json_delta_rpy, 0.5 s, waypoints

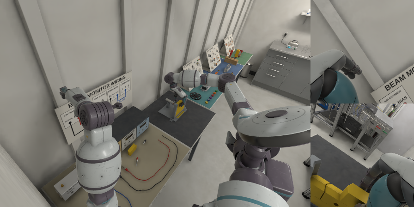R 507 -658 164, -1 1 -100, -98 18 1, 23, tips 22 36 153, 29 80 155, 7 79 155. L 766 164 609, 51 -16 -85, -81 25 -53, 119, tips 21 14 152, 30 -130 154, 6 -130 154. Base. Camera 269 527 1113, 28 -72 -64, -90 -43 9

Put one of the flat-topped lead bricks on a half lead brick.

{"right": {"position": {"x": -0.5, "y": 4.5, "z": 42.3}, "rotation": {"roll": 0.1, "pitch": -0.4, "yaw": 0.2}, "grip": 0.42, "thumb": {"thumb_x": -1.2, "thumb_y": -14.3, "thumb_z": 0.1}, "index": {"index_x": 0.0, "index_y": 14.2, "index_z": -0.5}, "middle": {"middle_x": -1.0, "middle_y": 14.8, "middle_z": -0.6}}, "left": {"position": {"x": -0.5, "y": 0.3, "z": 1.0}, "rotation": {"roll": 0.0, "pitch": -0.1, "yaw": 0.0}, "thumb": {"thumb_x": -0.1, "thumb_y": 0.0, "thumb_z": 0.0}, "index": {"index_x": 0.0, "index_y": 0.1, "index_z": 0.0}, "middle": {"middle_x": 0.0, "middle_y": 0.1, "middle_z": 0.0}}, "base": {"forward": 0.0, "left": -0.2, "turn_left": 0.0}}
